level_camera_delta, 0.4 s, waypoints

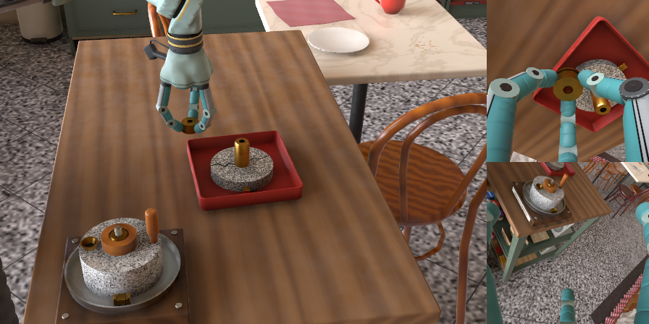R -353 462 410, 59 39 70, 77 -1 -64, 142, tips 0 -82 147, 71 41 147, -71 41 147. L -96 611 1008, 1 100 0, 17 0 99, 25, tips 0 21 146, 18 -10 146, -17 -10 146. Base. Camera 1589, 0 57 82, 100 0 0

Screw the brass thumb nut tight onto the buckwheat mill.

R500500499 L455450345500474500485t500483492i479512488m521512487 B500500500
